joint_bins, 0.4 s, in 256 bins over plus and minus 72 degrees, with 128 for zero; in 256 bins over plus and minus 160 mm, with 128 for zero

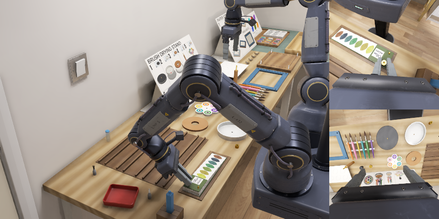R joints -15 13 -25 85 -15 81 -7, 441 -335 271, 0 0 -100, 0 100 0, 110. L joints 18 40 1 97 -12 77 20, 341 270 42, -59 -26 -77, -41 91 0, 14. Torso joints 482. Camera -48 1055 790, 45 -75 -48, -86 -51 -2

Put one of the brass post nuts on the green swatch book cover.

128 128 128 128 128 128 128 255 128 129 128 128 128 128 128 60 128
